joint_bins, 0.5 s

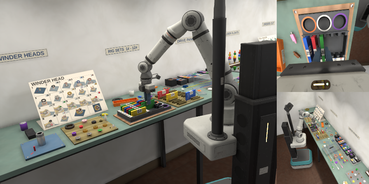R joints -47 19 116 0 44 120, 369 335 51, 0 0 -100, -95 -30 0, 14. Torso joints 383. Base. Camera -875 728 509, 93 -25 -28, -29 -95 -8

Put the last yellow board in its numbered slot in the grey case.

146 109 130 128 145 110 32 128 128 128 128
